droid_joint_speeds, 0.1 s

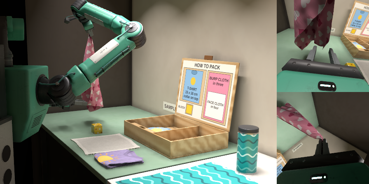R joints 146 47 -100 105 -90 85 -61, 564 -239 511, 78 -3 -62, 56 49 67, 2. L joints 80 13 -97 117 -3 -50 87, 501 -209 132, 56 -81 -17, -82 -57 0, 44. Torso joints 506. Base. Camera -1345 -789 493, 98 15 -15, 15 -99 0

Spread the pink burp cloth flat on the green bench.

[0.00, 0.00, 0.00, -0.01, 0.00, 0.00, -0.01, 1.00, 0.08, -0.13, -0.05, -0.19, 0.02, 0.07, 0.09, 0.60, -0.003, 0.000, 0.000, 0.00]
